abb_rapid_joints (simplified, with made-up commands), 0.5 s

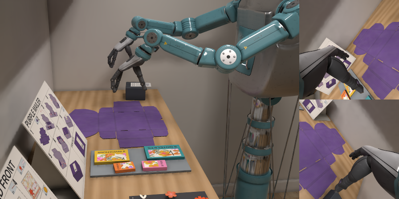R joints 59 33 -41 63 47 -68 3, 630 -313 229, -6 -6 -100, 98 20 -7, 96, tips 15 -12 123, 21 106 124, 4 106 125. L joints 56 3 -29 61 17 -77 10, 635 119 230, -6 6 -100, -97 22 7, 96, tips 15 12 123, 21 -106 124, 4 -106 125. Torso joints 445. Base. Camera 763 1418 627, -15 -93 -32, -99 15 2
T_ROB_R: MoveAbsJ [59.3,32.5,-41.2,63.3,47.3,-67.6,2.9], v10, fine, tool0;
T_ROB_R: g_MoveTo 96.0;
T_ROB_R: Set_thumb [15.0,-12.0,123.1];
T_ROB_R: Set_index [21.2,105.6,124.2];
T_ROB_R: Set_middle [4.1,106.3,125.3];
T_ROB_L: MoveAbsJ [56.4,3.3,-28.6,60.8,17.4,-76.6,10.1], v10, fine, tool0;
T_ROB_L: g_MoveTo 96.0;
T_ROB_L: Set_thumb [15.1,12.0,123.1];
T_ROB_L: Set_index [21.2,-105.7,124.2];
T_ROB_L: Set_middle [4.1,-106.2,125.3];
Set_torso [444.6];
Set_base [0.0,0.0,0.0];

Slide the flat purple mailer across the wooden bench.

T_ROB_R: MoveAbsJ [58.5,33.2,-38.7,66.9,45.9,-69.6,3.5], v100, fine, tool0;
T_ROB_L: MoveAbsJ [56.1,3.6,-27.8,64.4,16.6,-78.8,10.3], v100, fine, tool0;
T_ROB_L: Set_thumb [15.1,11.9,123.1];
T_ROB_L: Set_index [21.2,-105.6,124.3];
T_ROB_L: Set_middle [4.1,-106.1,125.3];
Set_torso [397.9];
Set_base [0.1,-0.2,0.0];
